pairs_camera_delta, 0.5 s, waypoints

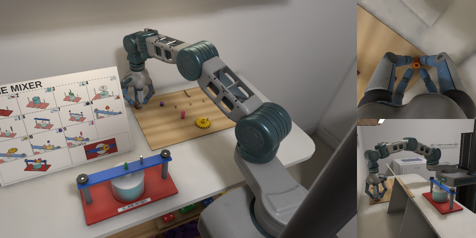R -168 -75 1115, -7 75 66, -29 -65 71, 31, tips 0 -25 157, 25 0 158, 0 25 157, -25 0 157. Base. Camera 736, 6 -74 -66

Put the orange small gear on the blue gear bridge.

position x=-1 y=+5 z=+4 rotation rx=+0.2 ry=+0.0 rz=-0.1 grip=-3 thumb thumb_x=+0 thumb_y=+3 thumb_z=+0 index index_x=-2 index_y=+0 index_z=+0 middle middle_x=+0 middle_y=-2 middle_z=+0 ring ring_x=+3 ring_y=+0 ring_z=+0 | base forward=+0 left=+0 turn_left=+0.0
